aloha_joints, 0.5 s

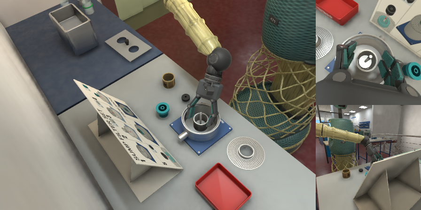R joints 99 12 76 109 -127 -58 -105, 694 269 75, 52 41 -75, 61 -79 -1, 72. Torso joints 571. Camera 958 750 875, -14 -60 -79, -93 36 -11
[1.720, 0.205, 1.322, 1.896, -2.211, -1.004, -1.834, 0.64, 0.571]

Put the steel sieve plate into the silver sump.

[1.764, 0.205, 1.357, 1.901, -2.143, -1.019, -1.867, 0.64, 0.572]
